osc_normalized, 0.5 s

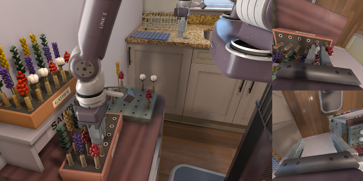R 285 -300 248, 0 0 -100, 0 100 0, 94. L 414 382 127, -1 0 -100, -19 98 0, 19. Base. Camera 196 694 511, 27 -80 -54, -95 -32 -1

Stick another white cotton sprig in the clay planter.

[0.000, 0.000, 0.000, 0.000, 0.000, 0.000, -1.00, -0.001, 0.001, 0.002, 0.000, 0.000, 0.000, 0.36, 0.000, 0.000, 0.000]
